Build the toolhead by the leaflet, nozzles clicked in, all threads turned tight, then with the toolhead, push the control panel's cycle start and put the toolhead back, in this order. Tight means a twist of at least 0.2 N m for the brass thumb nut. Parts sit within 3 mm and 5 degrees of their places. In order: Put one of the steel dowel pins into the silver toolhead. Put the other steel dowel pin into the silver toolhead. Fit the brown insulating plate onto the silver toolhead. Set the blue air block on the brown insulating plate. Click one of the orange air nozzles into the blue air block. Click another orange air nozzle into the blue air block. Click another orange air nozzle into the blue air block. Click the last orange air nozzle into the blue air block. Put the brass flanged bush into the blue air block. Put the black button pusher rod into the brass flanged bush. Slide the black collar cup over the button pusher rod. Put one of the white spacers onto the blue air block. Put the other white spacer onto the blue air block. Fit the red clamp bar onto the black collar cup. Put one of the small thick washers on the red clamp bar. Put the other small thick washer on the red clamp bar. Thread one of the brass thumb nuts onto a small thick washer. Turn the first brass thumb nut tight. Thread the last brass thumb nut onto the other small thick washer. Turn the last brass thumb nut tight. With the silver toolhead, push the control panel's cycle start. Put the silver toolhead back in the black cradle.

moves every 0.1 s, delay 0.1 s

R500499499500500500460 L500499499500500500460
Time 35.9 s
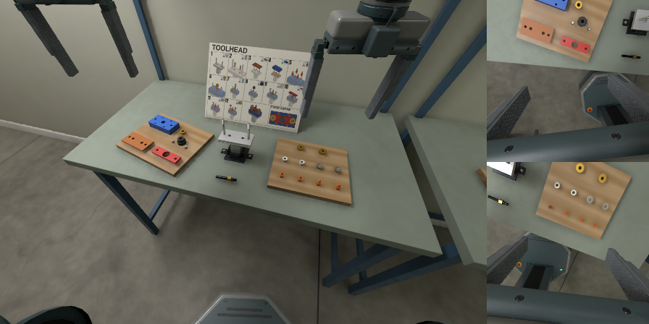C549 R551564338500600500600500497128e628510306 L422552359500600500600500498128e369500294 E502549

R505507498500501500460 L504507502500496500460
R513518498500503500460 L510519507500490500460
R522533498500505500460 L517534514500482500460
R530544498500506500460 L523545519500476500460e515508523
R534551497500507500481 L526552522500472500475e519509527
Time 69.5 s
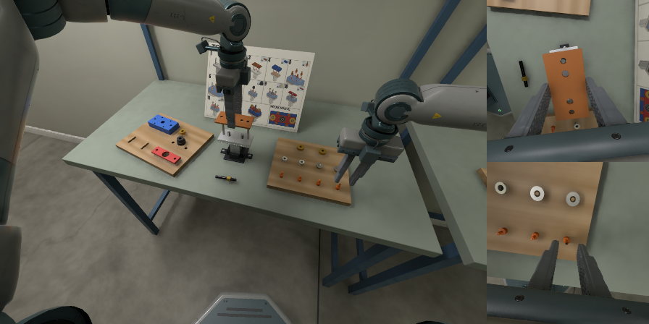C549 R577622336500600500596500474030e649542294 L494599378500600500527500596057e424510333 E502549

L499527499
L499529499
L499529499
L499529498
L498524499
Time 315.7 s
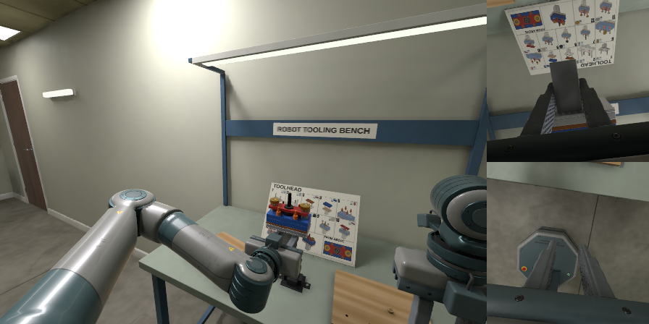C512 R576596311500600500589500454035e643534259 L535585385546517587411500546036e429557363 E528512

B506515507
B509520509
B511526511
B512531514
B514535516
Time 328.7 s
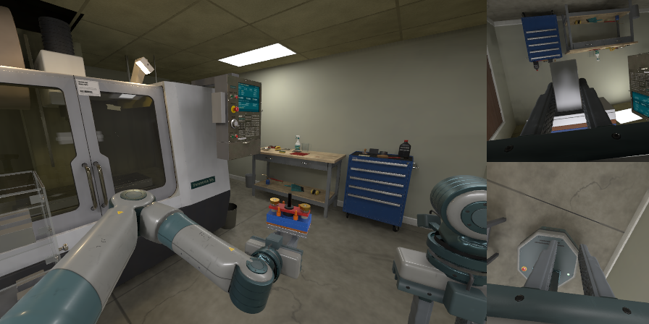C512 R576596311500600500589500454035e645535262 L535586385546517587411500546036e431557365 E528512

B562484514
B561485514
B560485514
B559485513
B558485513
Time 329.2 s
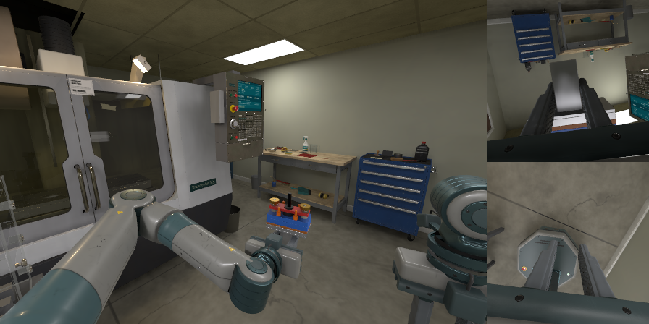C512 R576596311500600500589500454035e643535259 L535586385546517587411500546036e430557362 E528512

B556486513
B553487512
B550487511
B548488511
B546488511
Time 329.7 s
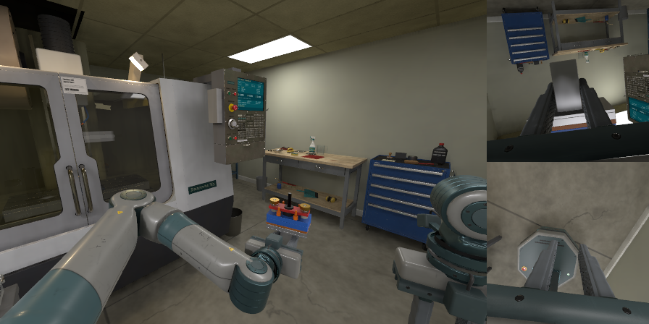C512 R576596310500600499589500454035e643534258 L535586385546517587411500546036e429557362 E528512

B543489510
B540490509
B537491508
B533491507
B529492507
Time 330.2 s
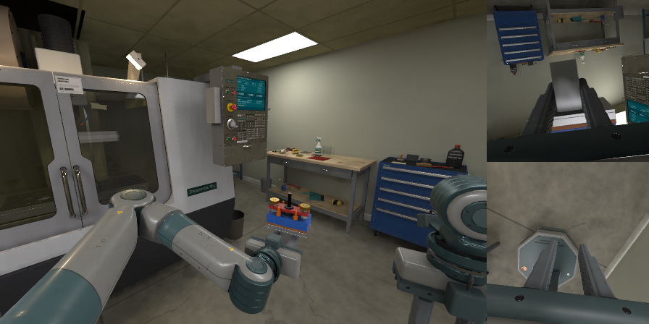C512 R576596310500600500589500454035e642534259 L535586385546517587411500546036e429557362 E528512

L499496497 B526493506
B523494505
B519495504
B514496503
B510497502
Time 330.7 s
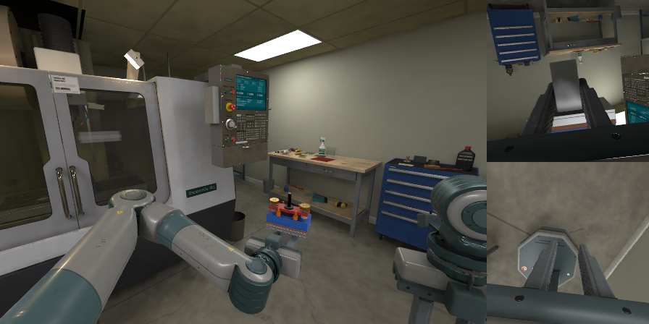C512 R576596310500600500589500454035e643534259 L535586385546517587411500546036e430557363 E528512

B507498502
hold
hold
hold
hold
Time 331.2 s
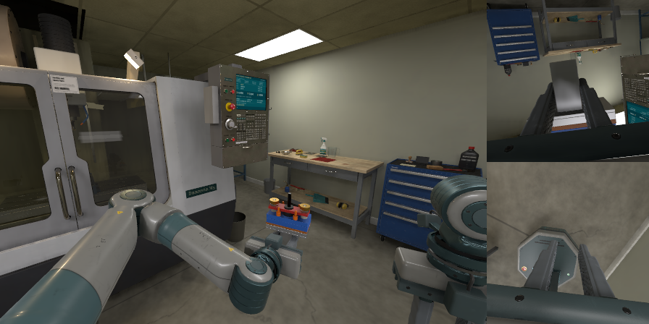C512 R576596310500600500589500454035e643534259 L535586385546517587411500546036e429557362 E528512

hold
hold
B503501500
B510503501
B521507502
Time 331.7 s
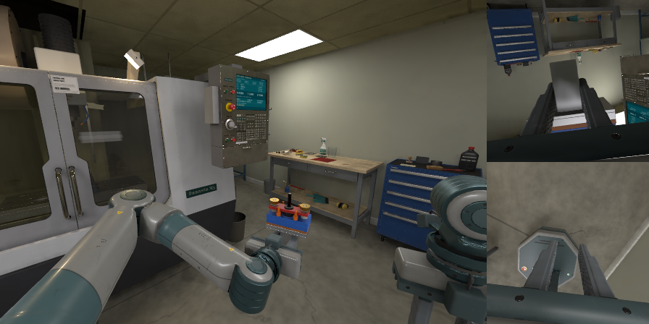C512 R576596311500600500589500454035e643535259 L535586385546517587411500546036e430558363 E528512

B532511503
B541514503
B547516504
B551518504
B552518504
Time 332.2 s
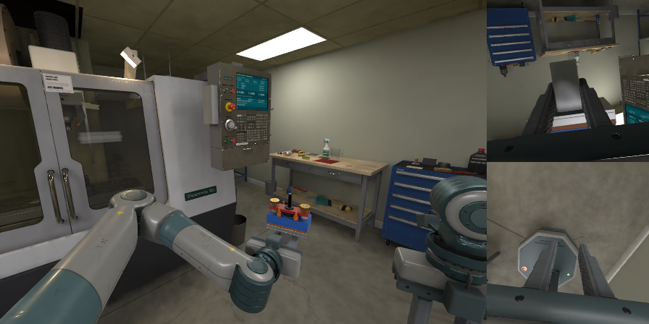C512 R576596311500600499589500454035e643535259 L535586386545517587411500546036e430558363 E528512

B551517504
B547516504
B540514504
B531510503
L499495495 B520506502
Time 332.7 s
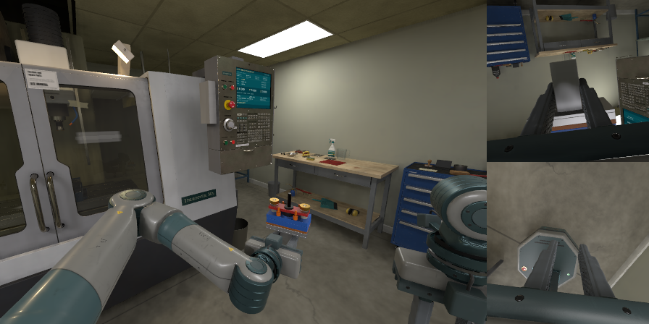C512 R576596310500600499589500454035e643534258 L535586385546517587411500546036e429557361 E528512

B510503501
B505504501
B508507502
B516513503
B524520505
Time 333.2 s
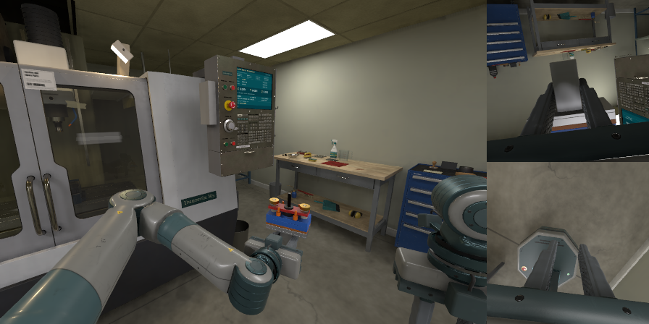C512 R576595311500600500589500454035e643534260 L535585385546517587411500546036e429558364 E528512

B531526507
B537530508
B542534510
B546539511
B549542511
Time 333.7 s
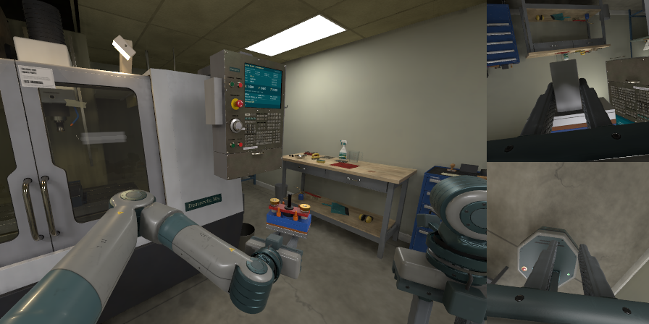C512 R576596311500600500589500454035e643535259 L535586385546517587411500546036e430558363 E528512

B553544511
B555546513
B556547513
B556547513
B555546513
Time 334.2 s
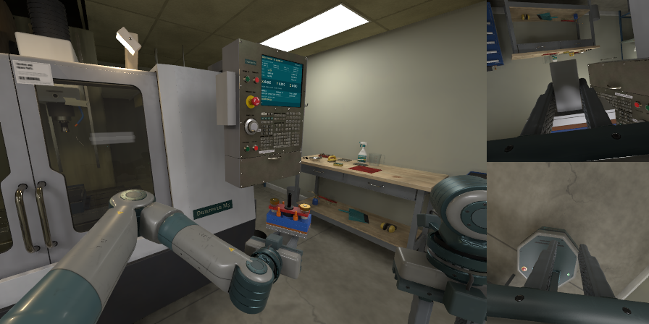C512 R576596311500600500589500454035e643535259 L535586385546517587411500546036e429558362 E528512

B553544512
B550542511
B546539510
B541535510
B536530509
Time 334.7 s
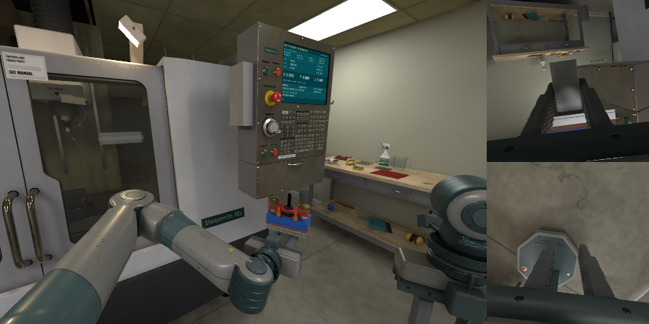C512 R576596310500600499589500454035e643534258 L535586385546517587411500546036e430557362 E528512

B531525507
B524520505
B517514504
B509508502
hold
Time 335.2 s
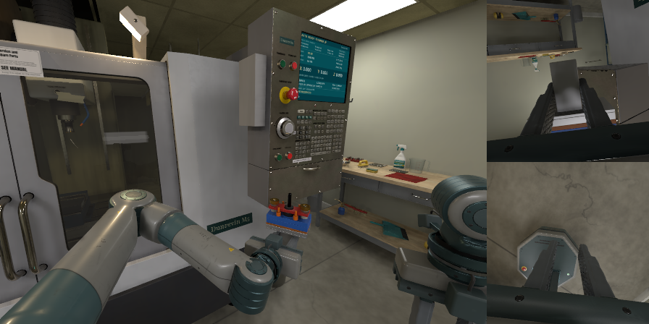C512 R576596310500600499589500454035e643534257 L535586384546517587411500546036e430557361 E528512

hold
hold
hold
hold
hold
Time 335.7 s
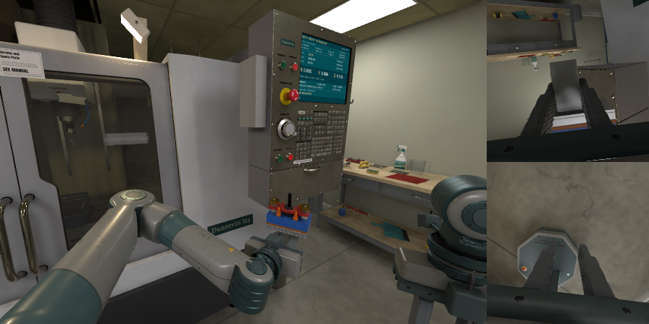C512 R576596311500600500589500454035e643535259 L535585385546517587411500546036e430558363 E528512

hold
hold
hold
hold
hold
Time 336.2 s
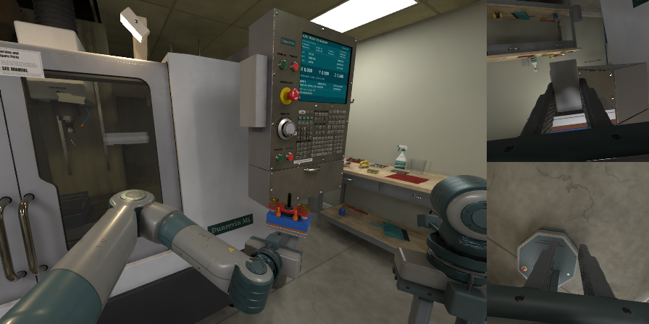C512 R576596311500600500589500454035e643535259 L535586385546517587411500546036e430558362 E528512

L507485500493503491500
L515473501485506483500
L522461503478509475500
L526456502475511472500
L526453503474511470500
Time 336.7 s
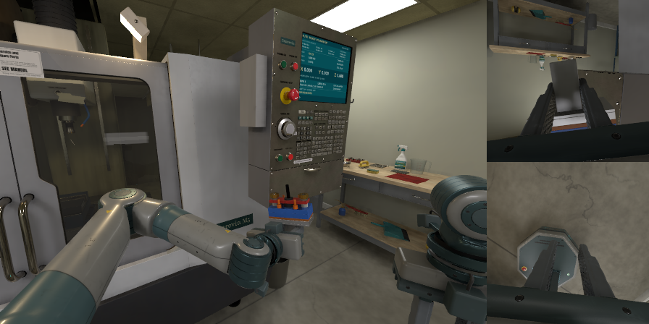C512 R576596311500600500589500454035e643535259 L540579386554523581416523550036e425556361 E528512

L527450502474511470500
L527449502474511470500
L527448502474511470500
L526449502474511470500e494504498
L526448502474511470500
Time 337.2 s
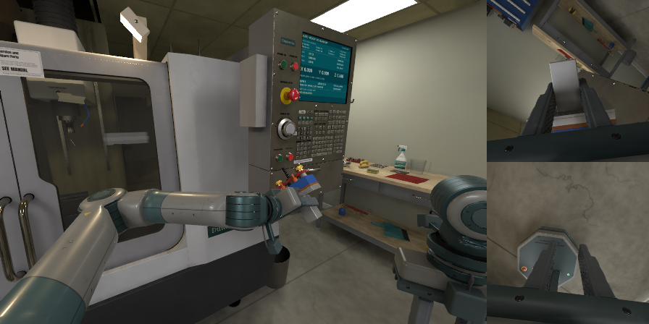C512 R576596311500600500589500454035e643535259 L551562388575524561443571542036e417556359 E528512

L525448503474511470500
L525447503474511470500
L522449505474510470500
L518452507475510471500
L508463513481507478500
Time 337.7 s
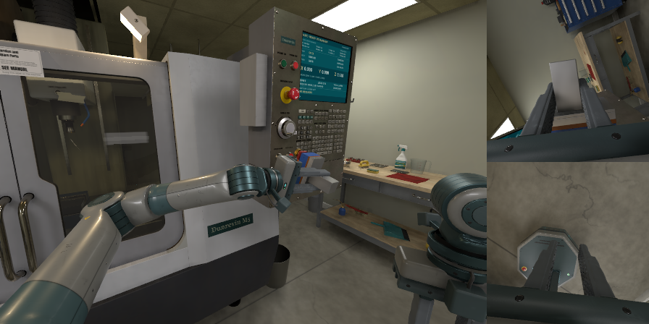C512 R576595311500600500589500454035e643534259 L560545391589512544479596517036e418558359 E528512

L499474517489505485500
L494484514
L495490507
L498493500501500499500
hold
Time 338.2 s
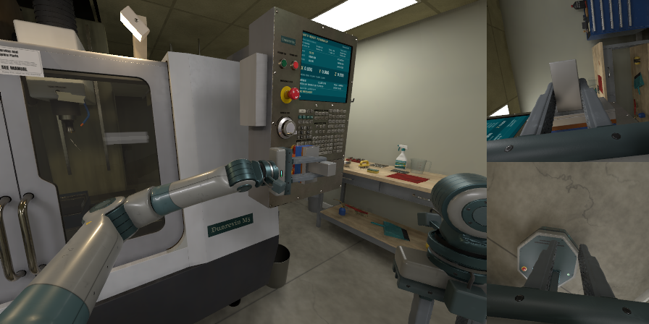C512 R576595310500600500589500454035e643534258 L561536397593499537501600499036e419562359 E528512

hold
hold
L500496497503500501500
L499496498
L496497503
L493497510503500501500
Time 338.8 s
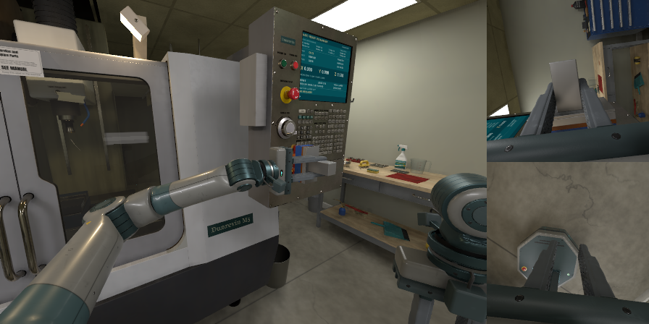C512 R576595310500600500589500454035e643534259 L561535397593500537501600500036e419562360 E528512

L490498514
L489497515503500501500
L490497513
L492496510
L494496507
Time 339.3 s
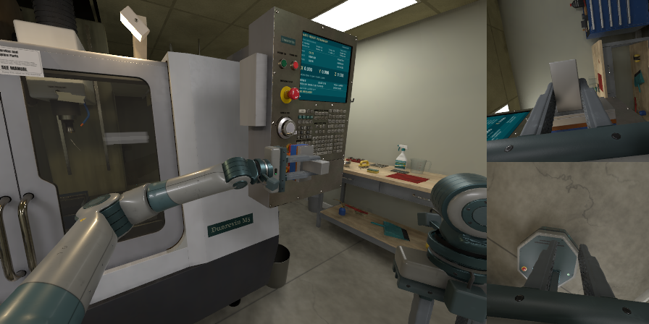C512 R576595310500600500589500454035e643534259 L558536402593500536500600501036e415559358 E528512

L495495506
hold
hold
hold
hold
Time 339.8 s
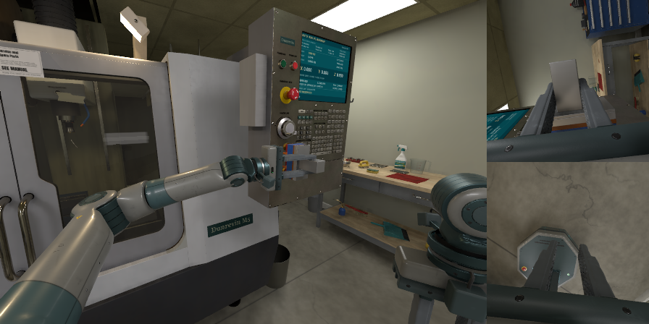C512 R576595311500600500589500454035e643534259 L557535405593500536500600501036e414557358 E528512

hold
L497497501
hold
hold
hold
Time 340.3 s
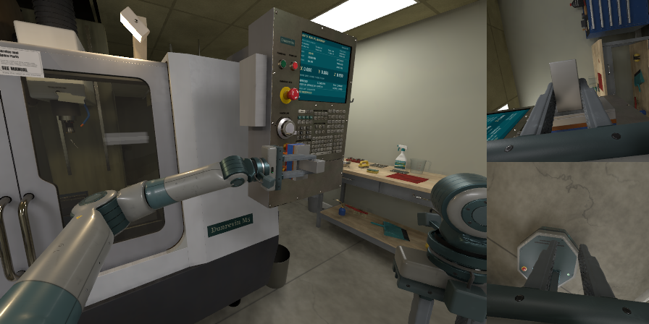C512 R576595311500600500589500454035e643534259 L557535405593500536500600501036e414557358 E528512

hold
hold
hold
hold
hold
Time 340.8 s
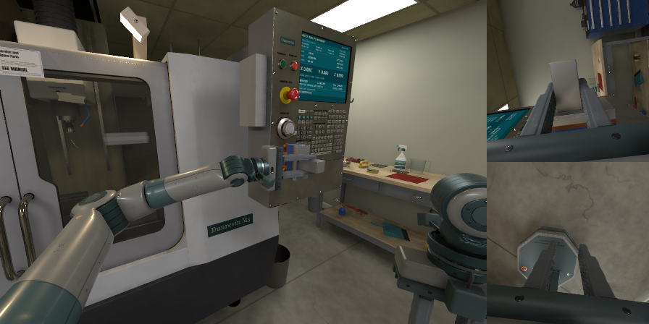C512 R576595311500600500589500454035e642534259 L557536405593500536500600501036e414557358 E528512

hold
hold
hold
hold
hold
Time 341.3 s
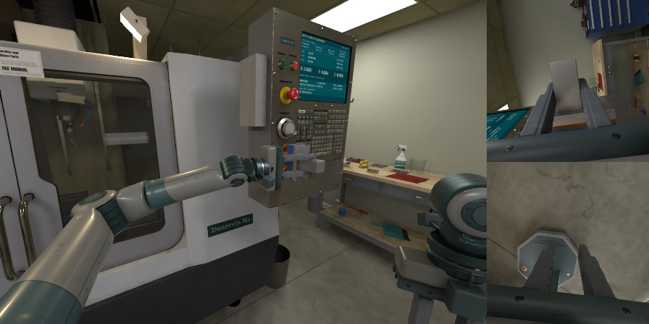C512 R576595311500600500589500454035e643534259 L557536405593500536500600501036e414557358 E528512

hold
hold
hold
hold
hold
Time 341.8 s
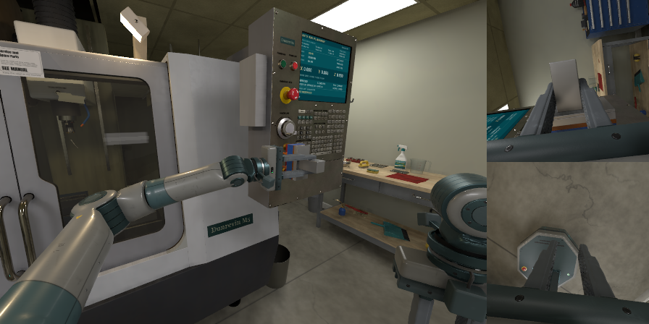C512 R576595311500600500589500454035e643534259 L557536405593500536500600501036e414557358 E528512

hold
hold
hold
hold
hold
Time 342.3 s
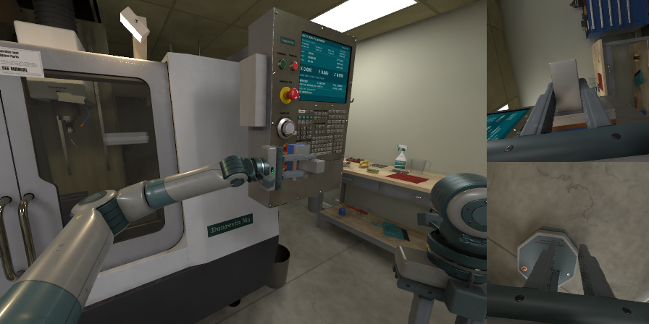C512 R576595311500600500589500454035e643534259 L557536405593500536500600501036e414557358 E528512

hold
hold
hold
L505497489
L512498477
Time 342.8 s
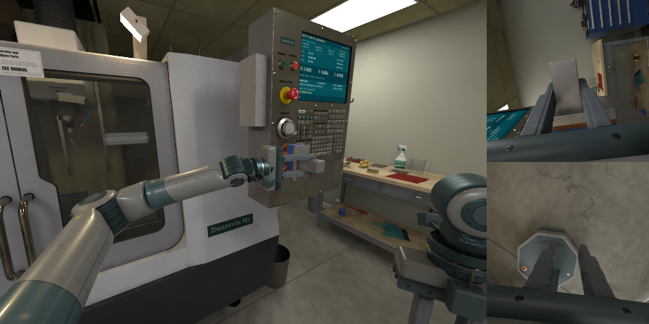C512 R576595311500600500589500454035e643534259 L557535405593500536500600501036e414557358 E528512

L517501466503499501500
L517505461506499504500
L508515466513496511500
L496525474520493520500
L485535483526491526500
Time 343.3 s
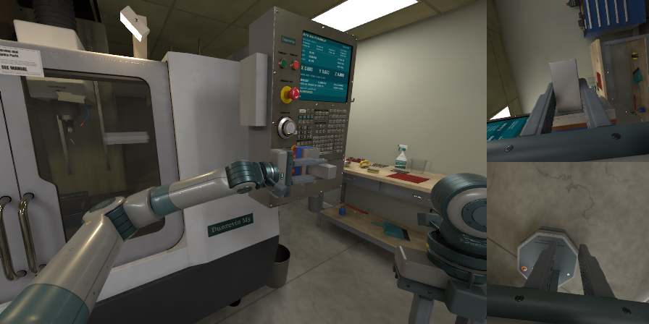C512 R576595310500600500589500454035e643534258 L561538394592502539495600505036e418562359 E528512

L478540488528490529500
L475543491529490530500
L474543492529489531500
L474542492530489531500e502486500
L474542492529489531500
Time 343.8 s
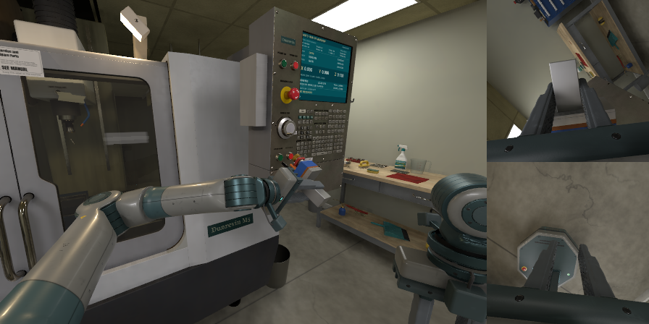C512 R576595311500600500589500454035e643534259 L554555390581519555457583535036e416557358 E528512

L473541492529489531500
L473541492529489531500
L473540492529489531500
L473538492529489530500
L475535492527489528500
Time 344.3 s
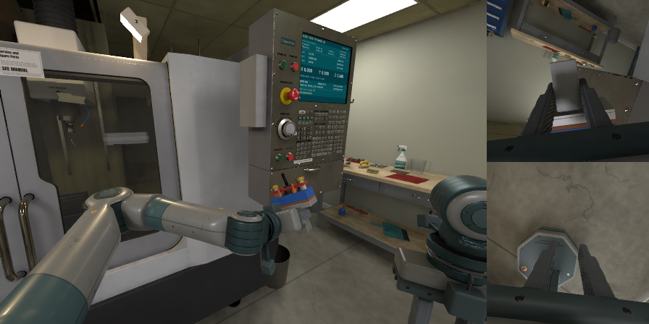C512 R576596311500600500589500454035e643535259 L543573387561523575423540550036e421555360 E528512

L478531492523490525500e529504508
L484520494516493518500
L491510496
hold
hold
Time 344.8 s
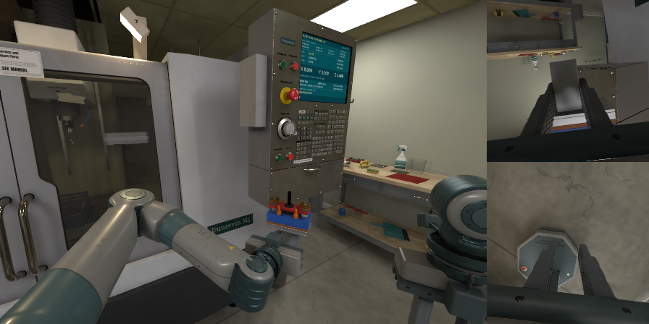C512 R576596311500600500589500454035e643534259 L535584385546517587411500546036e430557362 E528512

hold
hold
hold
hold
hold
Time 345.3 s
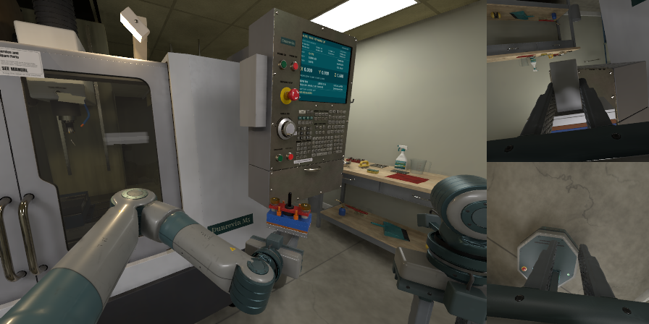C512 R576596311500600500589500454035e643534259 L535585385545517588411499546036e431557362 E528512

hold
hold
hold
hold
hold
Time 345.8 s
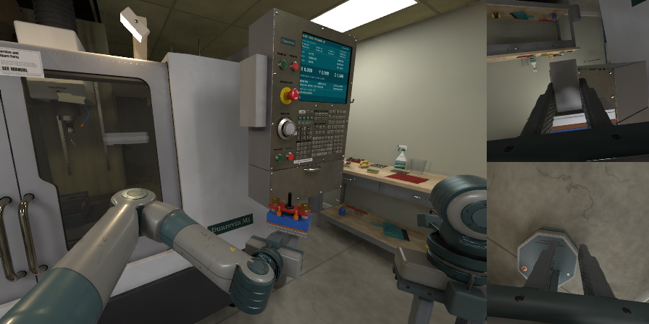C512 R576596311500600500589500454035e643534259 L535585385545517588411499546036e431557362 E528512

hold
hold
hold
hold
hold
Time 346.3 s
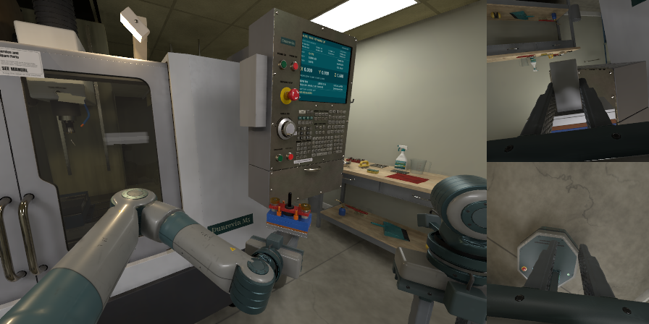C512 R576596311500600500589500454035e643534259 L535585385545517588411499546036e431557362 E528512

hold
hold
hold
hold
hold
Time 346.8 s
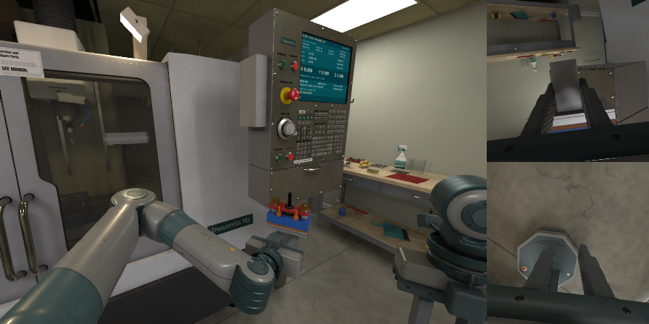C512 R576596311500600500589500454035e643534259 L535585385545517588411499546036e431557362 E528512

B497498502
B492494507
B485489512
B479485517
B473480522
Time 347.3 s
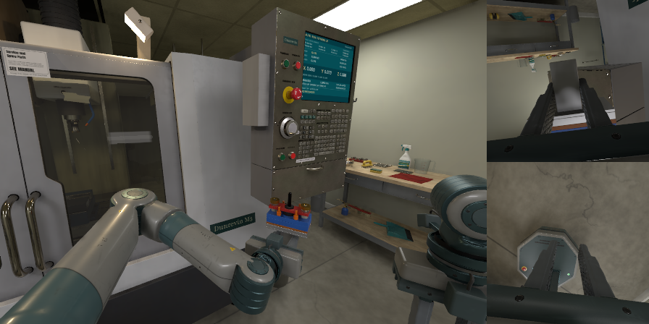C512 R576596310500600499589500454035e643534258 L535585384545517588411499546036e431556361 E528512

B468476527
B462472531
L501496498500500499500 B458469535
L500496497 B454465538
B450462541
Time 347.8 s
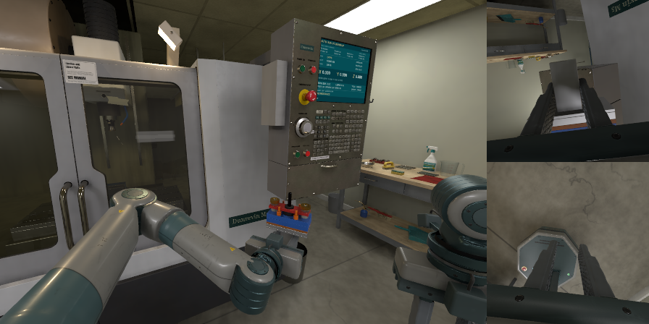C512 R576596310500600499589500454035e643534258 L535585385545517588411499546036e431557362 E528512

B447459544
B445457547
B443455549
B441454550
B440454550
